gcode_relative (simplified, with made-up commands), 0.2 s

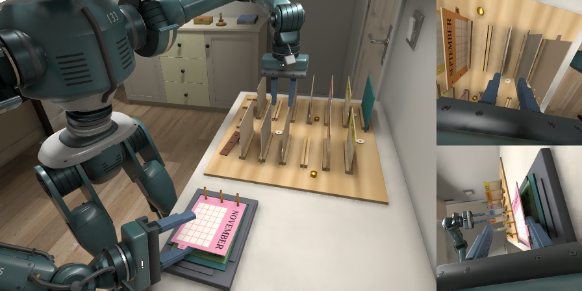R 467 -105 69, 21 95 -22, 9 -24 -97, 61. L 427 320 161, 1 -1 -100, -93 -36 0, 32. Base. Camera 768 -346 521, -54 62 -56, 78 63 -6

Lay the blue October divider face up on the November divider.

T2 G91 G1 X-0.8 Y0.4 Z0.1 A-0.1 B-0.1 C0.3 S32.3
